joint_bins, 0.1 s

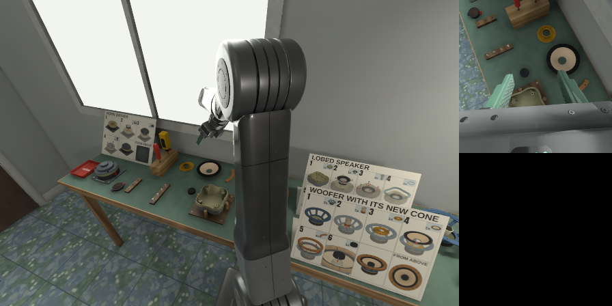R joints -37 25 79 26 47 134, 514 359 345, 20 55 -81, 94 -34 0, 66. Torso joints 500. Base. Camera -87 31 758, 76 27 -59, 34 -94 0

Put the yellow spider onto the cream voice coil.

127 133 126 129 125 128 153 128 128 128 128
